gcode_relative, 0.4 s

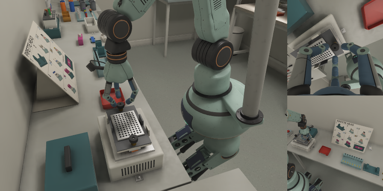R 337 136 152, 1 0 -100, -78 -63 0, 38, tips 0 -27 146, 23 13 146, -23 14 146. Base. Camera 351 721 587, -13 -80 -59, -99 16 0

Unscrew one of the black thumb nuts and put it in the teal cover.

G91 G1 X0.1 Y1.0 Z-10.1 A0.0 B0.0 C0.0 S38.5
